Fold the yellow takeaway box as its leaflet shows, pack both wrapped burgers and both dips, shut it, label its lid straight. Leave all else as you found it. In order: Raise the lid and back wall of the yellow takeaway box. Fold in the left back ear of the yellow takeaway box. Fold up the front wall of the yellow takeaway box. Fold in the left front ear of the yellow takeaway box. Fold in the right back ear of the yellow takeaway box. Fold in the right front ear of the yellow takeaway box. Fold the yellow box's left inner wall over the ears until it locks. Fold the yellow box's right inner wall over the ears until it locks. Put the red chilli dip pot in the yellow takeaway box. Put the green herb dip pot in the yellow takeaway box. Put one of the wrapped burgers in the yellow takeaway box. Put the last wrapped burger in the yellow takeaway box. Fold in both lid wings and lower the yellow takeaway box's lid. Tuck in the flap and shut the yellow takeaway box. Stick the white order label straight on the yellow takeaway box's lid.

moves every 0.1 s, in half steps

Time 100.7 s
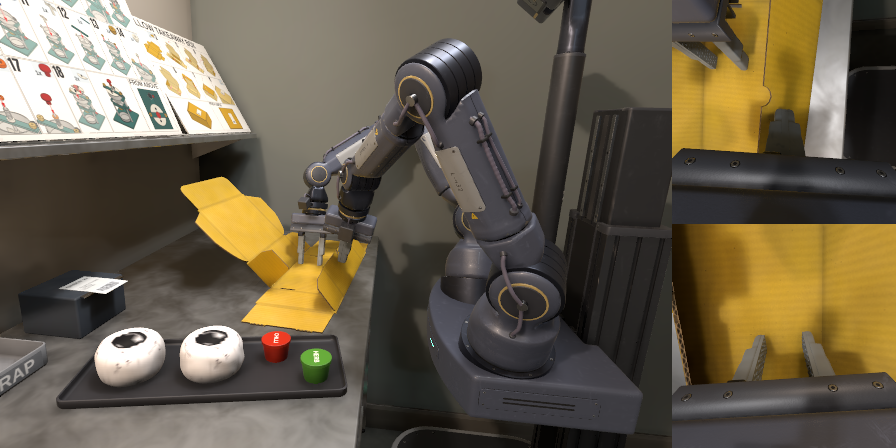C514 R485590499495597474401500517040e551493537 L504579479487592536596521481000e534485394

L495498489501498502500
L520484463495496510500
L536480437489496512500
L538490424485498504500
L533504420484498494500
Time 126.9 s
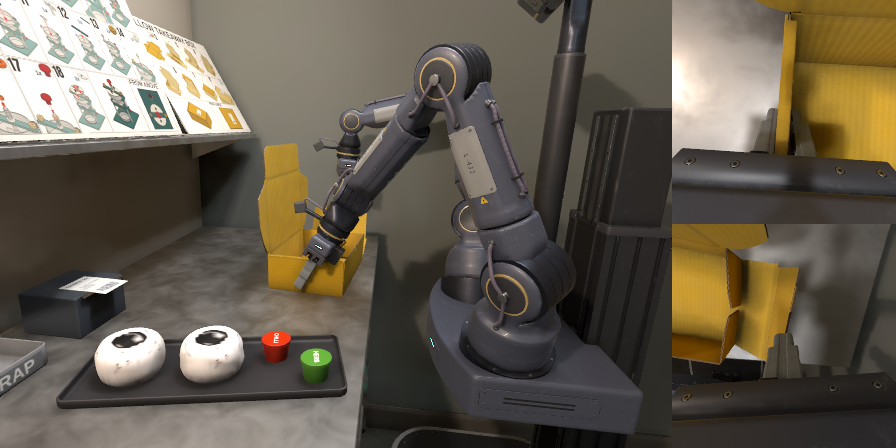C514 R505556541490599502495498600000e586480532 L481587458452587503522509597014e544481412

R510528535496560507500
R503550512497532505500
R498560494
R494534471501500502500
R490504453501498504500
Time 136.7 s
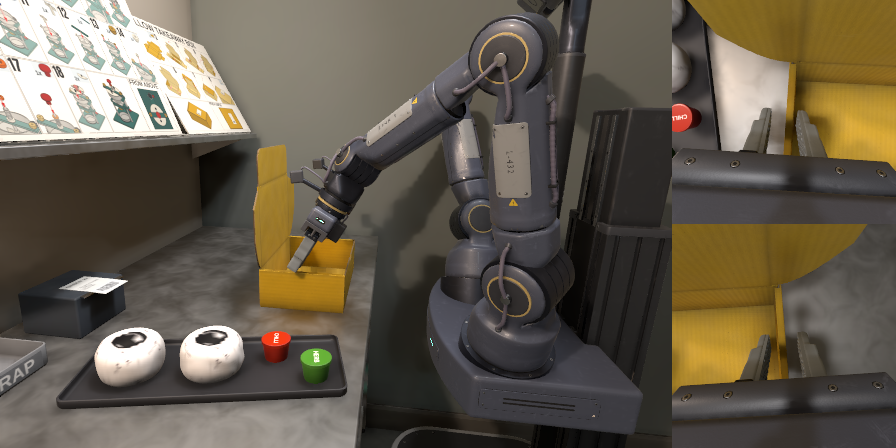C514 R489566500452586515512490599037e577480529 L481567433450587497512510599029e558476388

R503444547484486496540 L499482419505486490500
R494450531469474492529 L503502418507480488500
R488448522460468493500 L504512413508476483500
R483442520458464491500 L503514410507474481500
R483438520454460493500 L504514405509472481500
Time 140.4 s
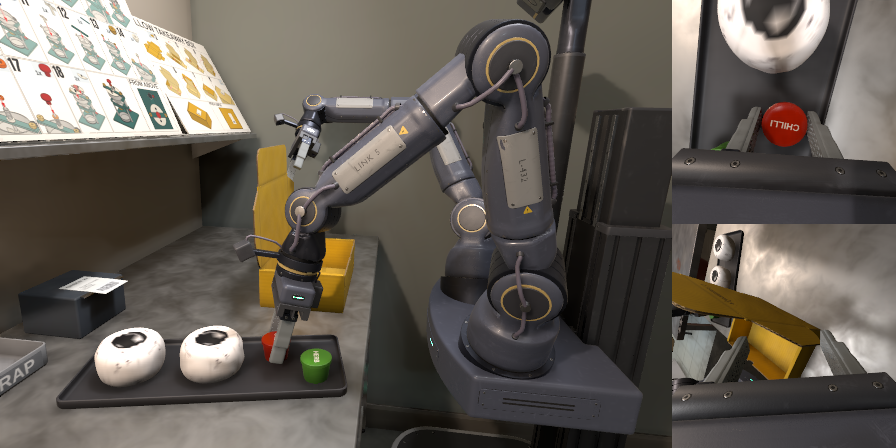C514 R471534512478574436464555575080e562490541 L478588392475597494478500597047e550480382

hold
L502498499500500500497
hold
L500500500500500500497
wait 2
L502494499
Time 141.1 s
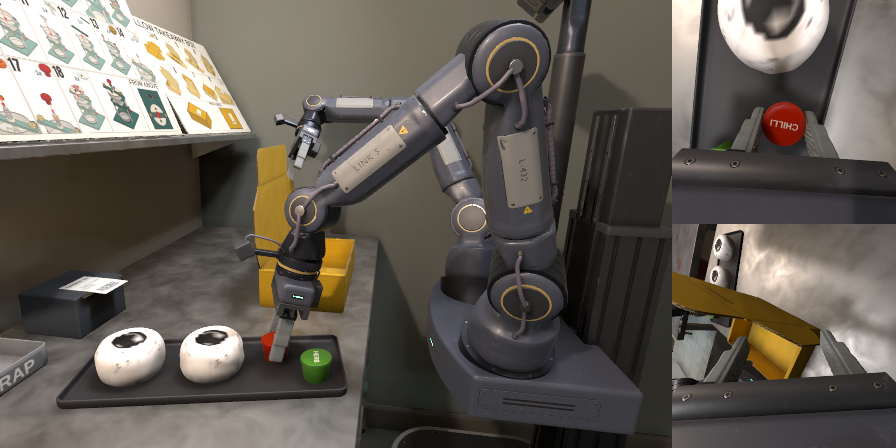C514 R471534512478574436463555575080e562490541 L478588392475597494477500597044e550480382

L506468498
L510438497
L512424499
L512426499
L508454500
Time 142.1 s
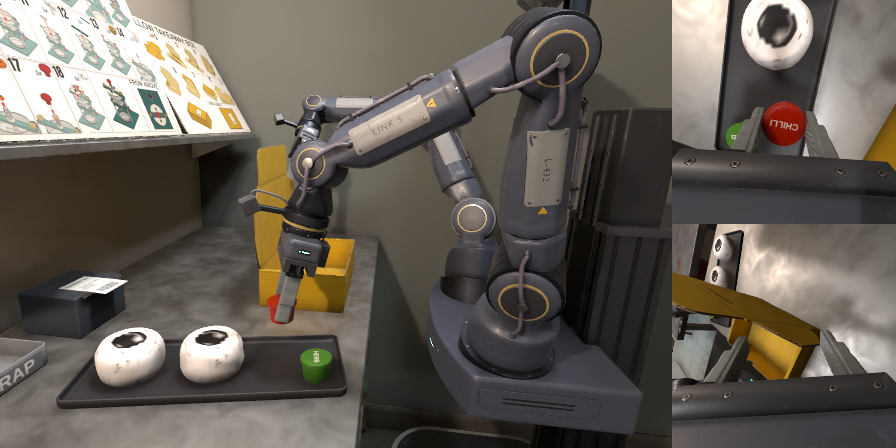C514 R471534512478574436464555575080e562490541 L481570393475597496484500599044e563478376

L527456584500552500500
L520474598500532500500
L515488610500516500500
L514494613
L514496619
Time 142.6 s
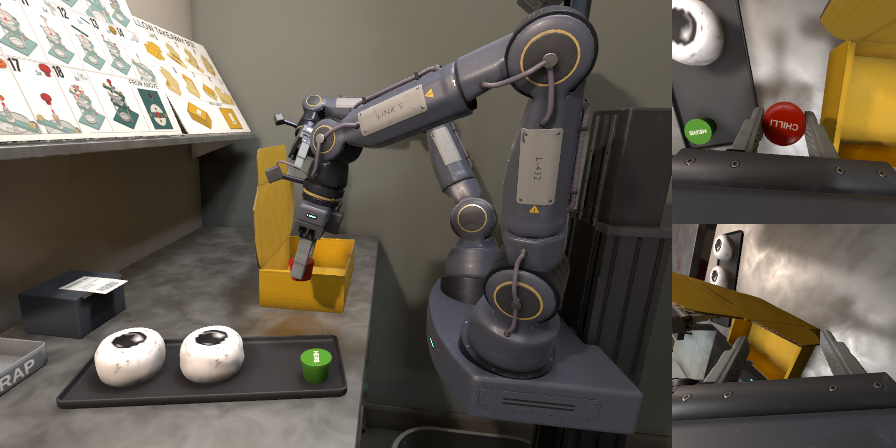C514 R471534512478574436464555575080e562490541 L486563419475597503512501599044e562477379

L514498625
L507500623
L499502619
L488504616
L478506609
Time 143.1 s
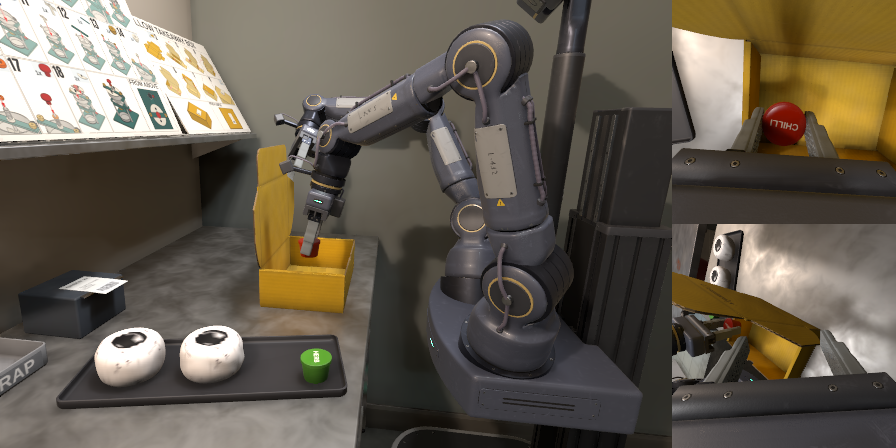C514 R471534512478574436464555575080e562490541 L486564452475597502512501599044e550478396

L473508608
L471510608
L470510605
L472516598
L481536570
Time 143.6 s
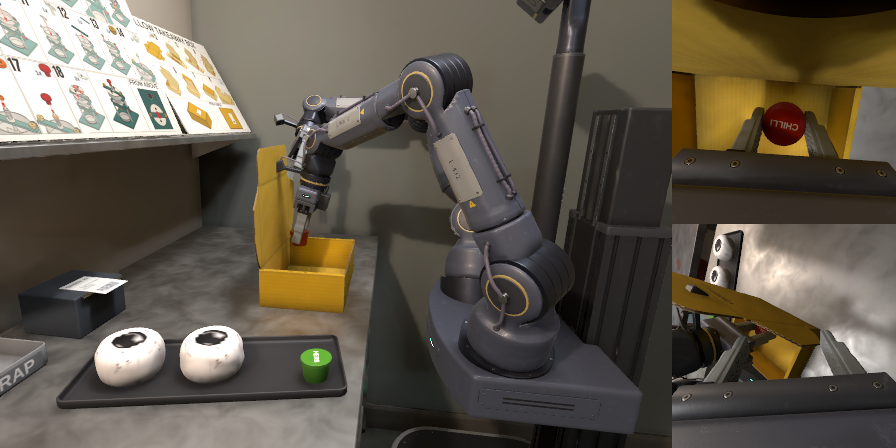C514 R471534513478574436464555575080e562490541 L478567480475597502512501599044e538486419

R501498498 L489560541
L496578514
L500582500
L501564498
L501536498501500502513
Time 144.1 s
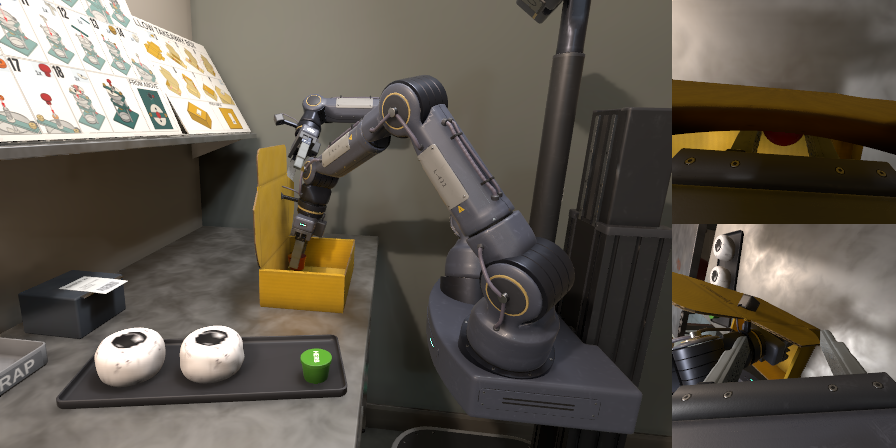C514 R471534513478574436464555575080e562490541 L477586485475597503512500599044e533492428

L501516498
L501504498
hold
hold
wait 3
L501496498
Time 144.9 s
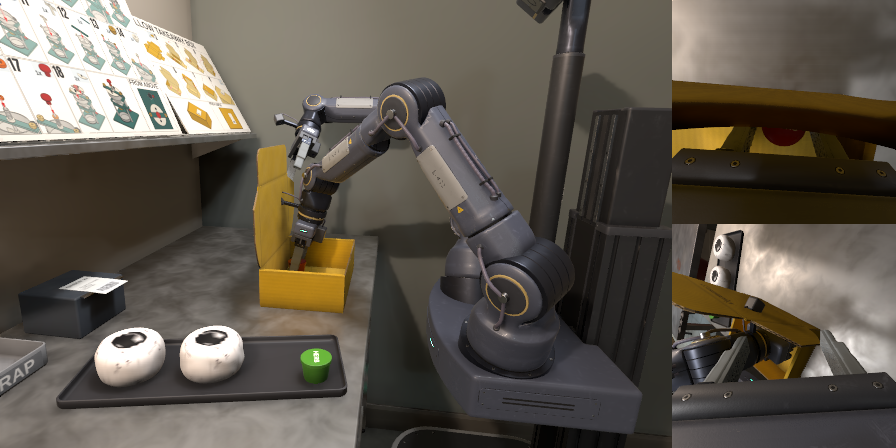C514 R471534513478573436463555575080e562490541 L477588485474597503512500599057e532493428

hold
hold
hold
L503450497
L507404494502500499505
L510392483
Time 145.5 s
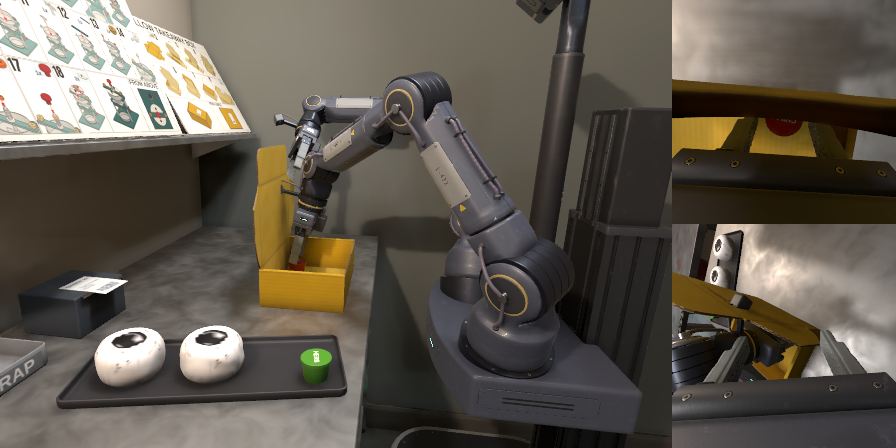C514 R471534513478573436463555575080e562490541 L477578485474596503512500599057e535489425

L512412461
L514450419
L518480382
L520492361
L520496363
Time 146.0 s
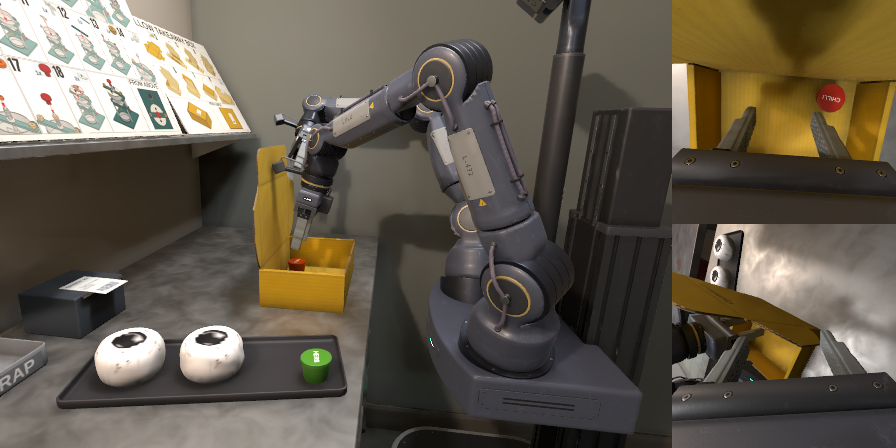C514 R471534512478573436463555575080e562490541 L481566462474596504512499599062e544480405

L520496363
L520496363
L521498365498498499500
L525502364498494499500
L530504366498486501500
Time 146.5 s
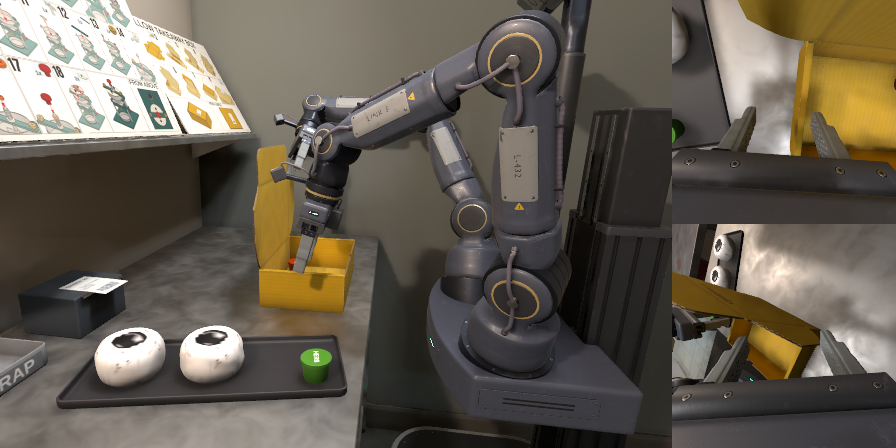C514 R471534512478573436463555575080e562490541 L486565426474597503510500599062e559477382

L535508363500476500500
L538510366500470500500
L539512368500468500500
L540512365498468499500
L537512377498472499500
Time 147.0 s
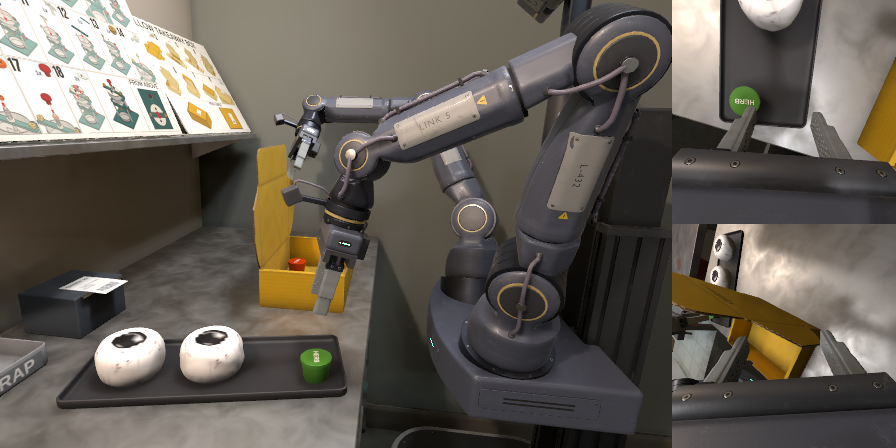C514 R471534512478574436463555575080e562490541 L496568391474597497485499599062e578479369

L525508420498482501500
L510502470500492500500
hold
hold
hold
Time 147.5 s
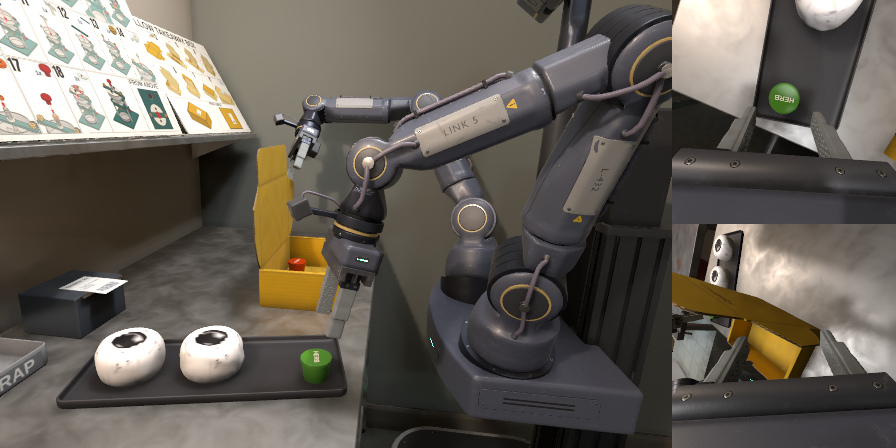C514 R471534512478574436464555575080e562490541 L499569380475597494477500597062e583480368

hold
L501500502
hold
hold
hold
L496526499
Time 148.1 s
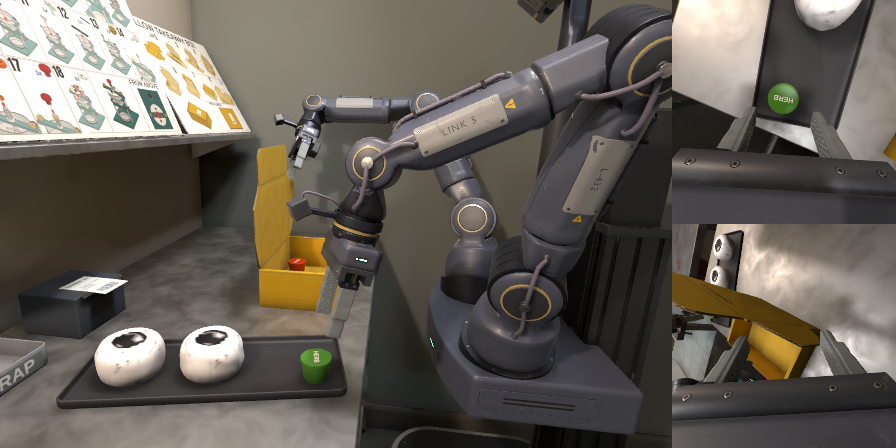C514 R471534512478574436463555575080e562490541 L498570381475597494477500597062e582480368

L487554498
L484570494
L484566494500500500497
L489552497
L491538498501500502496
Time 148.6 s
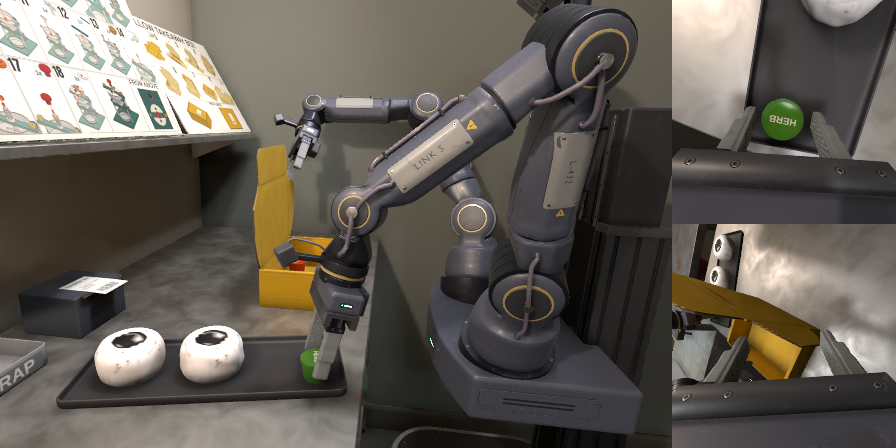C514 R471534512478574436464555575080e562490541 L494586380475597494477500597058e569478373

L498520499
L501506498500500500497
L502498499
L500498500500500500497
hold
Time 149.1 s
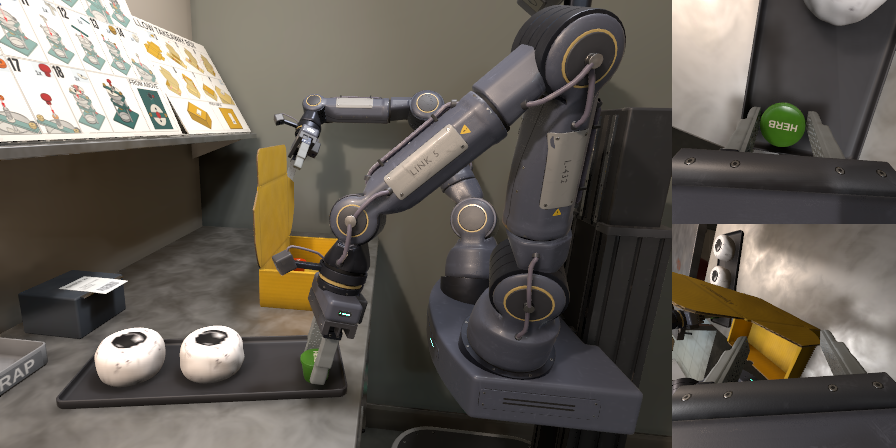C514 R471534512478574436463555575080e562490541 L494588380475597494477500597052e566478374

L502498499500500500497
hold
L502498499500500500497
hold
L502500499500500500497
hold
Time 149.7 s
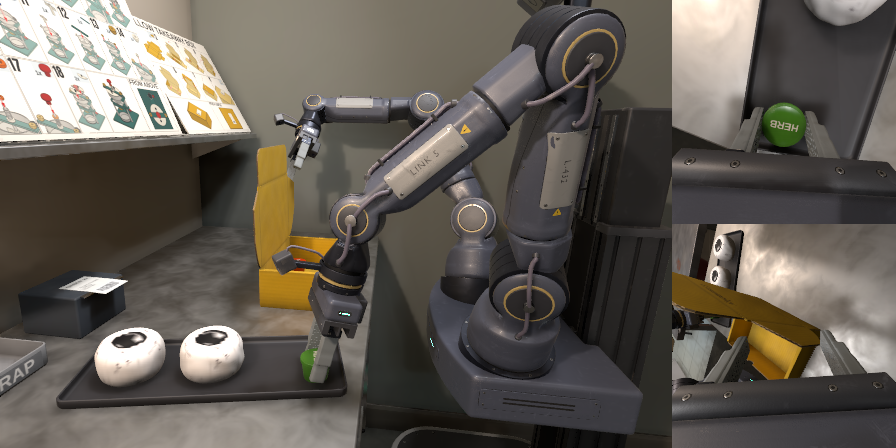C514 R471534512478574436463555575080e562490541 L494588380475597494477500597044e566478374

L502494499
L506468500
L508438500
L512422499
L512426499
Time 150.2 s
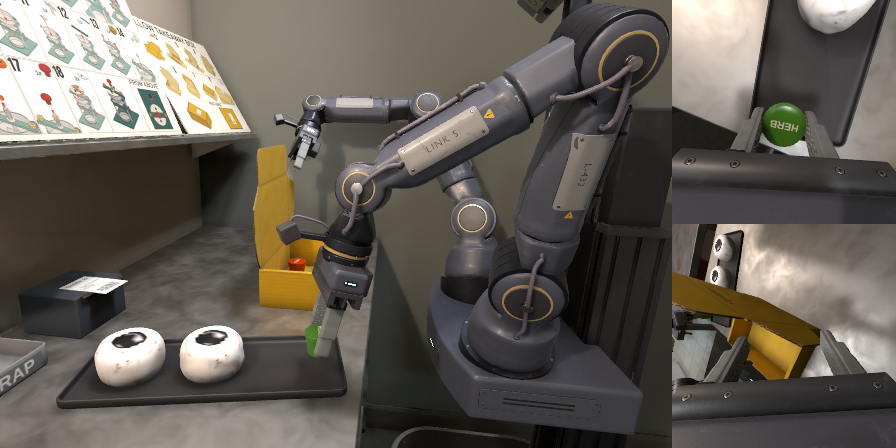C514 R471534512478574436463555575080e562490541 L496575379475597494477500597044e575478371

L508452500
hold
hold
hold
hold
hold
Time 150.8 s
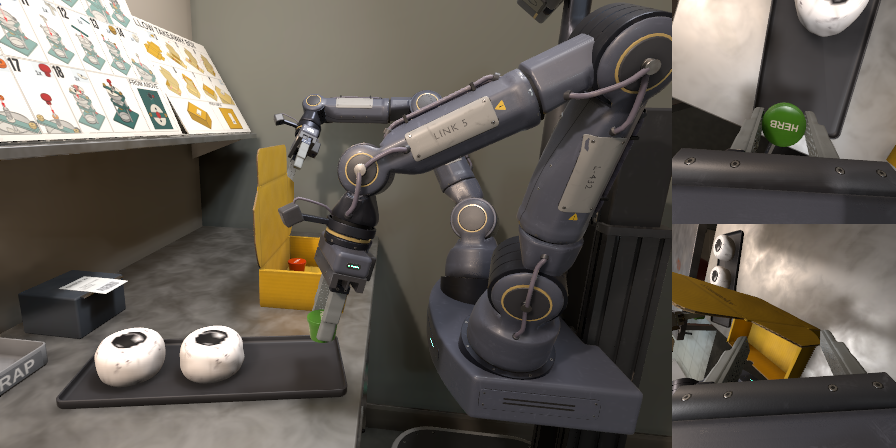C514 R471534512478574436463555575080e562490541 L496571379475597494477500597044e579479369

L490476553500526500500
L481458606500552500500
L485460634498552501500
L495472633500536500500
L504484628501518502500
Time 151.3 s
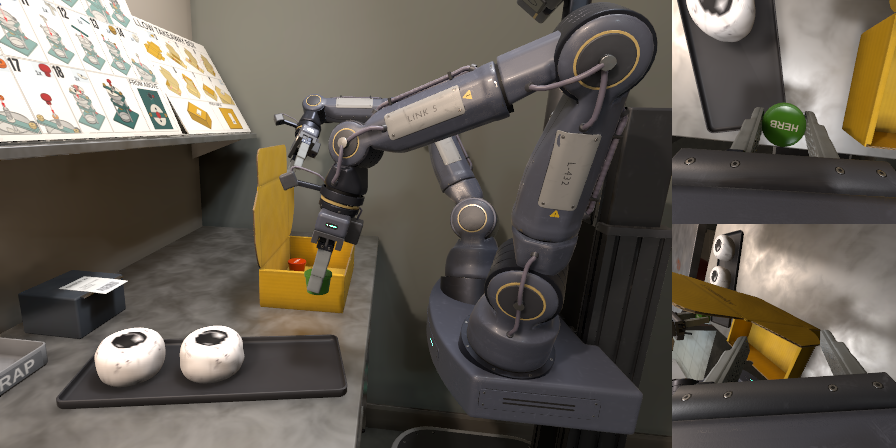C514 R471534512478574436464555575080e562490541 L493564407475597502510500599044e574478371

L509490622
L511496622
L513500621502500499500
L513512615e452494564
L511526595
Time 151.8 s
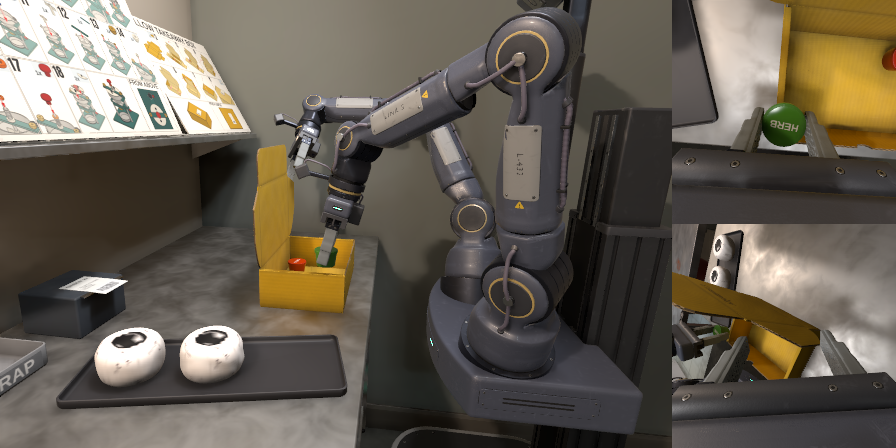C514 R471534512478574436464555575080e562490541 L496565439474597503511500599044e561477383

L509548566
L506570542
L503586524
L503584518
L505562509
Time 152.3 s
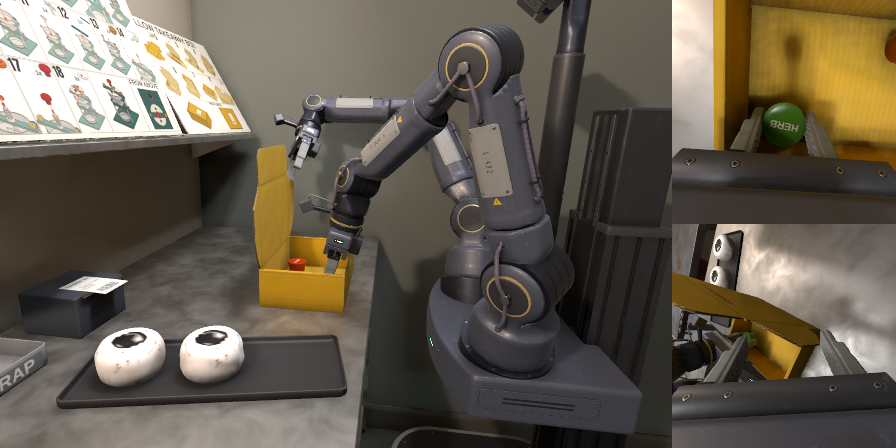C514 R471534513478574436464555575080e562490541 L497584448474597503511500599044e550478398

L503534503500502500513
L502516499
L501506498500500500500
hold
hold
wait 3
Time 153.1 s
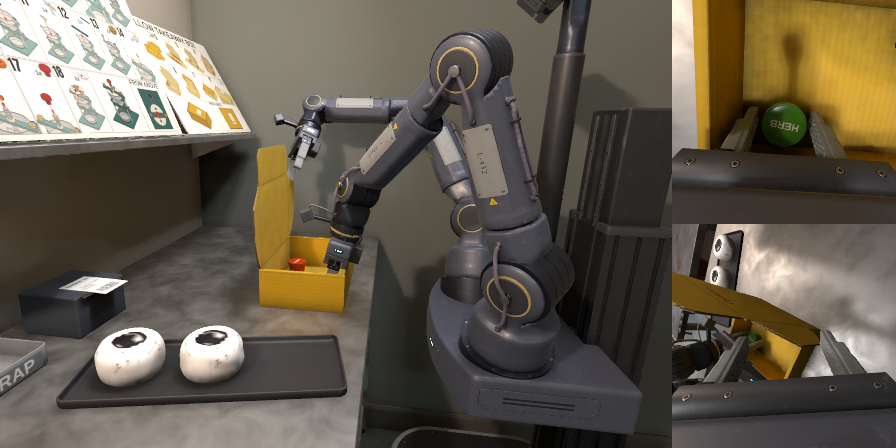C514 R471534512478574436463555575080e562490541 L497588449474597503512500599057e548479401

hold
hold
L501498498
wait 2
L501500498
hold
L501492498
L504450499
L505406496500500500540
L501396483500500500540
